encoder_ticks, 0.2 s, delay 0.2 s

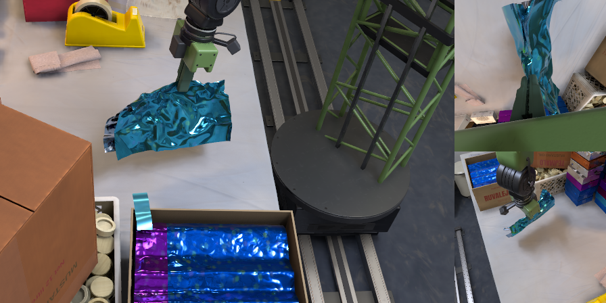R joints 3 60 126 -2 -19 15, 732 -38 925, 22 0 -97, 29 96 6, 2. Torso joints 938. Base. Camera 1372 685 1821, -51 -44 -74, -75 65 13
2088,2731,3481,2027,1833,2223,2,938,0,0,2048

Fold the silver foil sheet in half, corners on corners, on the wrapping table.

2088,2730,3471,2065,1851,1995,0,938,0,0,2048
